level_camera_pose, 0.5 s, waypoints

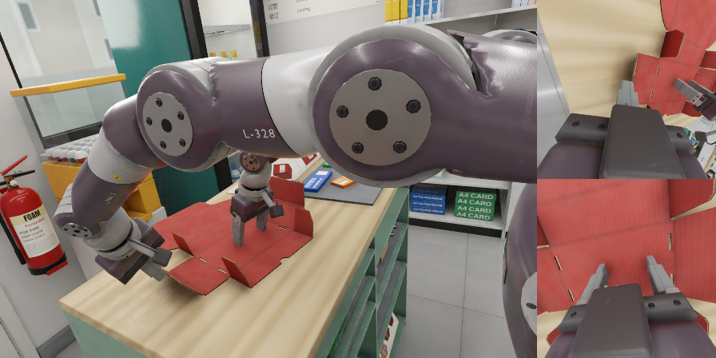R -103 413 703, -23 95 22, 69 0 72, 70. L -269 366 517, 6 87 49, 63 -41 66, 0. Base. Camera 432, -5 37 93, 99 14 0
R474603426477595522569500572070 L433592379506587549563459566000 B500500500

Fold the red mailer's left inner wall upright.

R474604426478595522569500572070 L437600383511580560559447561000
